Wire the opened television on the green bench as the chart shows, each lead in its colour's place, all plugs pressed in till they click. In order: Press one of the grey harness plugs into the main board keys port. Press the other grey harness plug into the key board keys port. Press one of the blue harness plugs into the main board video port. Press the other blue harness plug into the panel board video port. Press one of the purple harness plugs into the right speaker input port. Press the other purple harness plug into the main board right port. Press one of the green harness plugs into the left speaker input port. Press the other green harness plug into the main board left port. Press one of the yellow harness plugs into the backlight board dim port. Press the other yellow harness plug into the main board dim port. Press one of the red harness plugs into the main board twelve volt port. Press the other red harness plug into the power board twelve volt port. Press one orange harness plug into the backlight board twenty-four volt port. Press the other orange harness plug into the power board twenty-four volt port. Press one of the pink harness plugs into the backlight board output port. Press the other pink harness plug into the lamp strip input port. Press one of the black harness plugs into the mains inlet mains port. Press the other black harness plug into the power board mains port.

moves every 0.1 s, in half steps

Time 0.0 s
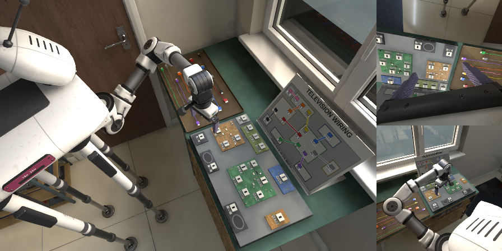C557 R493694379499600500431499573110e445658452

hold
B501500495
B504500484
B507500468
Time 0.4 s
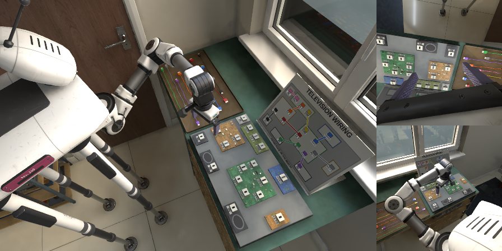C557 R494693375499600500434499575110e448658450

B511499453
B513499442
B515499436
B515499434
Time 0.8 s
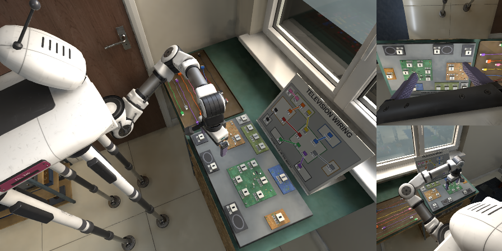C557 R501694352499600501448499585110e467658436

B515499436
B513499442
B511499452
B508500465
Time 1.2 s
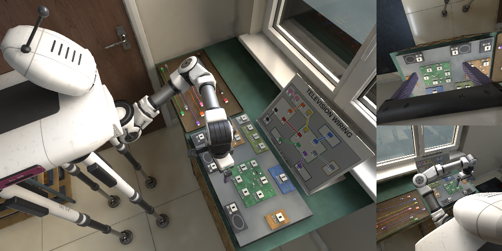C557 R504694330499600501463499593110e485658416

B504500481
hold
hold
hold
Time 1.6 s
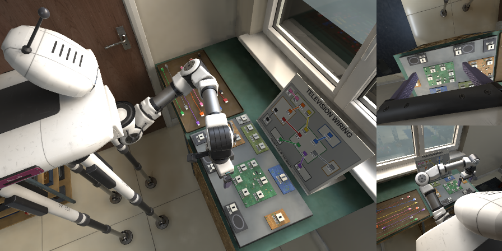C557 R504694327500600501464499593110e488658413

hold
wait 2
R500496500
R500482500e500482500
R500464500e500464500
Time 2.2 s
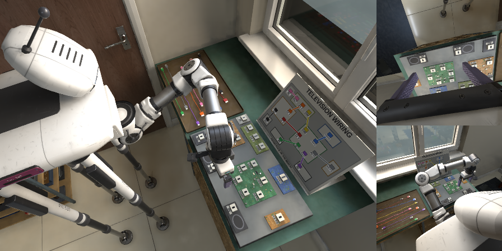C557 R504692327499600501464499593110e488656413

R500454500e500454500
R500452500e500454498
R500452500e500454498
R500460500e500458500
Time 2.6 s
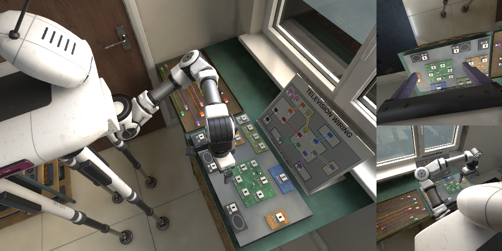C557 R504681327500600501464499593110e488646412

R500478500e502472502
R500494500
hold
hold
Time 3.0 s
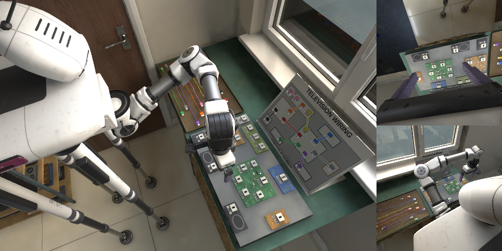C557 R504679327499600501464499593110e488643413

hold
hold
hold
R496500500498500502500
R490500497496500504500e497502506
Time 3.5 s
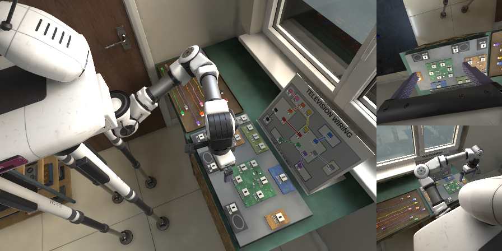C557 R504679327499600500465500593110e488643413

R484502495493498507500e493496507
R481502492491496511500e493496511
R473500490489496515500e493498515
R467498487484496519500e490498517
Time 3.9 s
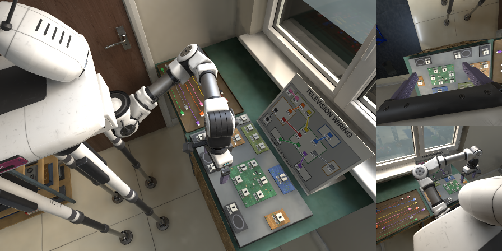C557 R499679325491599494462503593110e487642415

R461496485482494522500e486498523
R455492482480492524500e484498525
R450486479477488528500e483500529
R448478477473486532500e479498534
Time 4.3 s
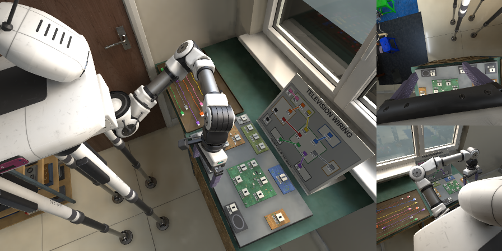C557 R490677322475594478455509589110e484642420

R448470475471484536500e477498534
R448462471470480540500e475498534
R452452470470476542500e473498536
R459442468470470546500e471498538
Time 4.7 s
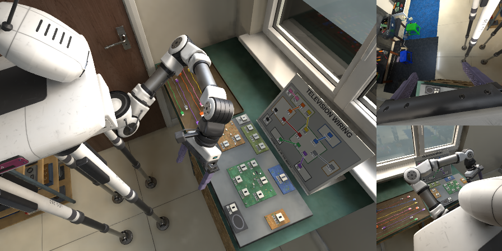C557 R479669315456577454439513579110e478641427

R467430469468466549500e466498539
R481422470467462551500e462498541
R496418474469458553500e460498539
R514414477469454557500e458498538
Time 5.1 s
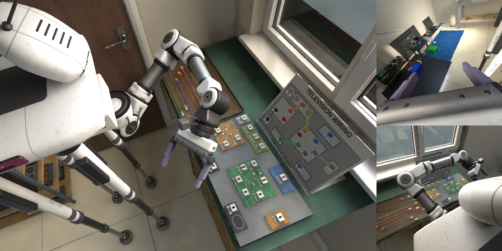C557 R474653309451545426417501556110e470639436

R533414485471450560500e456498538
R555420495472446562500e452498538
R572428504474444564500e451498536
R589442516476442566500e449498534
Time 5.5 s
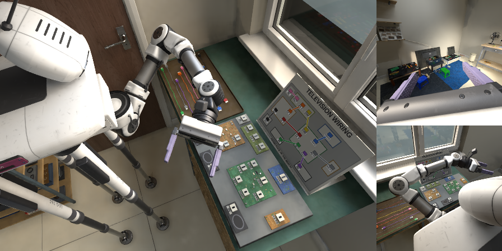C557 R485636307473509404408469523110e460638443

R602460531480438570500e447500533
R610482548483436573500e443498533
R613506562485438573500e443498529
R608532574487438573500e442498525
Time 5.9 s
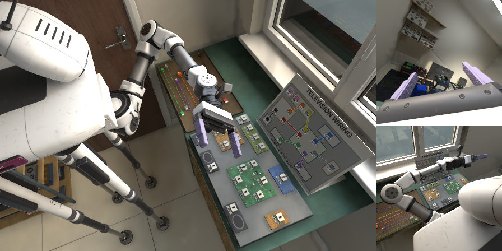C557 R508631317519494402434425492110e447637450

R599554587491438576500e440498523
R583576600493438578500e442498521
R566594612495440578500e438498519
R551608625497440576500e436498516
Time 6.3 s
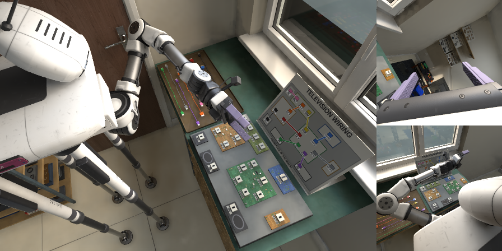C557 R526646337559511420490403480110e435637454

R535628648501438582500e428500516
R514628662501440578500
R495622674501442574500e425508513
R475616689502444572500e421512511
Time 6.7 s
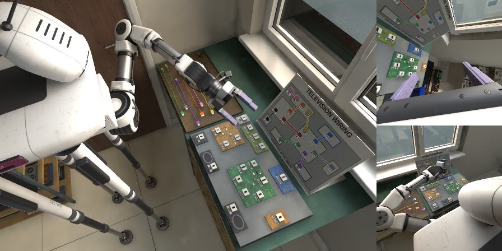C557 R530673371570551450554416490110e419638458

R455604693500452568500e419520511
R435590685496460564500e419524507
R419578669491468557500e419526503
R406564650485476551500e422528499
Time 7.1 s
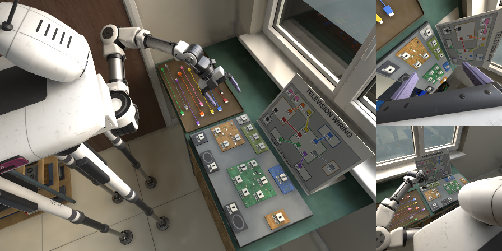C557 R516693410551579466586451514110e401644460

R400550630480484544500e426528497
R398538607477488536500e432530494
R400528587473492530500e437526490
R403520570472496524500e443526489
